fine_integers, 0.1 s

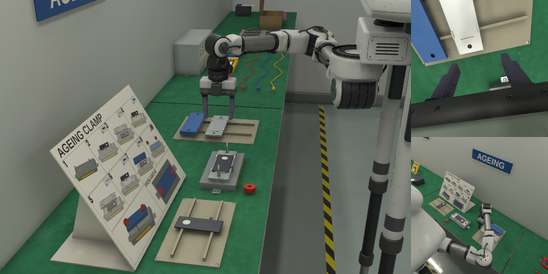R 637 -137 91, 0 1 -100, -100 -2 0, 71. Base. Camera 361 1310 657, 20 -89 -40, -98 -21 -2
63665,-13654,9110,-22352,21945,153,7130,0,0,0

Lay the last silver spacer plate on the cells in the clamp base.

65162,-19423,8242,-22372,21969,60,7130,-5,8,1
